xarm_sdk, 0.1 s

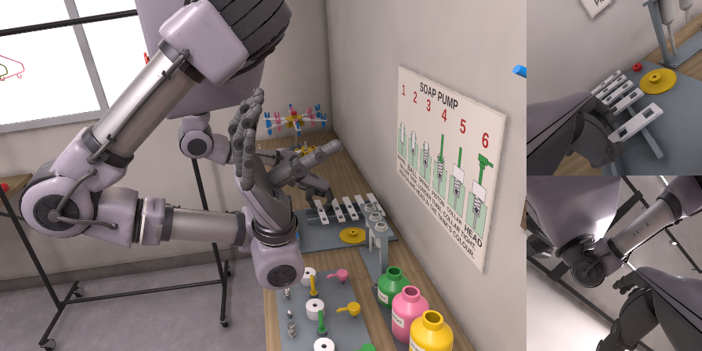R 70 -301 593, 60 -28 75, -75 12 65, 96, tips 15 -12 123, 26 105 124, 5 106 125, -16 106 122, -40 102 103. L 330 340 44, 0 0 -100, -98 22 0, 17, tips 15 -32 123, 22 -64 125, 5 -63 124, -12 -42 56, -28 -40 51. Base. Camera -64 -724 747, 18 88 -44, 96 -26 -14
right.set_servo_cartesian([70.4, -301.4, 593.5, 41.1, -8.0, 73.8])
right.set_gripper_position(850)
right.move_thumb(15.0, -12.1, 123.1)
right.move_index(25.9, 105.5, 124.4)
right.move_middle(5.0, 106.4, 125.3)
right.move_ring(-16.1, 106.2, 121.7)
right.move_little(-39.7, 102.0, 103.2)
left.set_servo_cartesian([329.5, 340.1, 44.1, 179.9, 0.1, -102.8])
left.set_gripper_position(146)
left.move_thumb(14.9, -32.1, 123.4)
left.move_index(22.0, -63.8, 125.1)
left.move_middle(5.0, -63.4, 124.4)
left.move_ring(-11.7, -42.0, 56.1)
left.move_little(-27.6, -39.7, 51.1)
base.move(0.0, 0.0, 0.0)

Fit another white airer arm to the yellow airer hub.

right.set_servo_cartesian([70.3, -301.4, 593.5, 41.1, -8.0, 73.8])
right.move_thumb(15.0, -12.0, 123.1)
right.move_index(25.9, 105.4, 124.4)
right.move_middle(5.0, 106.3, 125.3)
right.move_ring(-16.1, 106.2, 121.8)
left.set_servo_cartesian([330.7, 342.9, 67.9, 179.9, 0.1, -101.9])
left.set_gripper_position(12)
left.move_thumb(17.2, -51.6, 116.4)
left.move_index(21.0, -52.1, 121.4)
left.move_middle(5.0, -52.9, 119.9)
left.move_ring(-11.6, -42.5, 55.7)
left.move_little(-27.4, -39.7, 50.9)
